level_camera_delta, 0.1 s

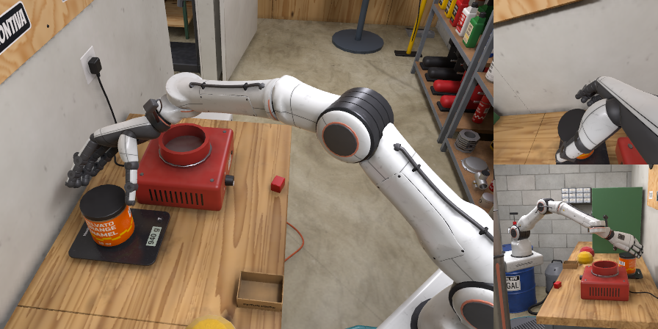R -330 650 626, -25 71 -66, -94 -1 35, 134, tips 21 -11 176, 30 145 178, 6 145 178, -18 142 173, -40 142 148. Camera 1705, 0 68 74, 100 -1 0

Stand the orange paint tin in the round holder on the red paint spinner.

R498530496500501500489t500505500i500495500m500495500r500498500l500498501
